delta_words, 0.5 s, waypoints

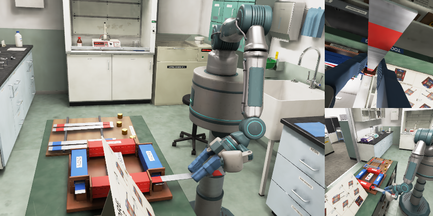R 146 546 826, -71 67 -21, 27 -1 -96, 29. Base. Camera 1492, 2 35 94, 100 -6 0

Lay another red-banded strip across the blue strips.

R left 53 down 2 near 15 tipleft 1 close 29
